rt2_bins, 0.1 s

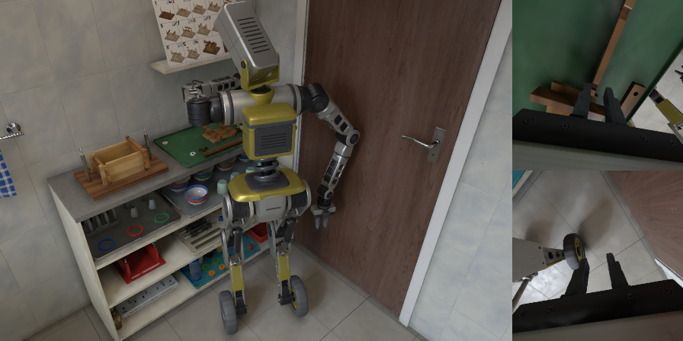R 81 -330 466, 0 0 -100, 0 -100 0, 30. L 494 -32 891, -1 0 -100, -84 -54 0, 22. Base. Camera -1228 371 1743, 81 -23 -55, -27 -96 0

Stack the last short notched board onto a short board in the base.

0 128 128 128 128 128 128 185 133 117 125 128 128 119 204 128 128 128
